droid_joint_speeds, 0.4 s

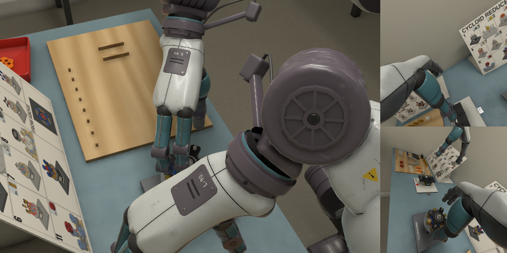R joints 146 44 -102 125 82 -47 41, 623 29 951, -2 11 -99, 66 75 7, 95, tips 22 1 153, 34 116 155, 9 116 154. L joints 112 56 -48 115 65 -98 47, 734 276 1047, 0 0 -100, -100 0 0, 119, tips 22 14 152, 30 -130 154, 6 -130 154. Torso joints 279. Camera 824 529 1538, -27 -65 -72, -93 37 1

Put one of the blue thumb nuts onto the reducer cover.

[-0.17, 0.24, 0.20, -0.09, 0.91, -0.10, -1.62, 0.46, 0.000, 0.034, 0.000, 0.000, -0.036, 0.000, 0.000, -0.034, 0.000, 0.00, 0.00, 0.00, 0.00, 0.00, 0.01, 0.00, 0.00, 0.000, 0.000, 0.000, 0.000, 0.000, 0.000, 0.000, 0.000, 0.000, 0.000]
